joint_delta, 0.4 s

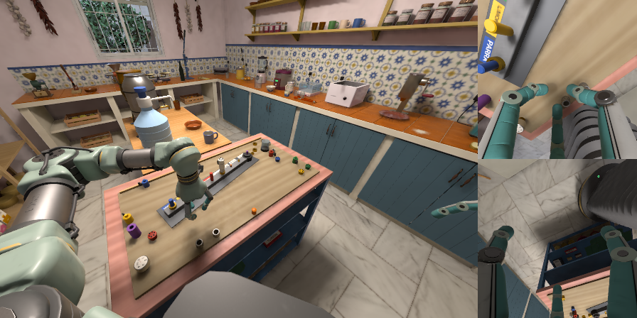R joints 110 69 -87 112 -126 136 84, 396 -381 268, 0 0 -100, 0 100 0, 142, tips 0 -82 147, 71 41 147, -71 41 147. L joints 83 61 -84 126 -130 112 -21, 392 282 111, 0 0 -100, 64 -76 0, 34, tips 0 25 147, 22 -12 147, -21 -12 147. Torso joints 358. Base. Head 19 36. Camera 108 28 588, 76 26 -59, 32 -95 0

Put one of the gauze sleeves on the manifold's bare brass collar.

R501500500501500501500500 L461390490532456495643499t500500499i500500500m500500499 B500500500
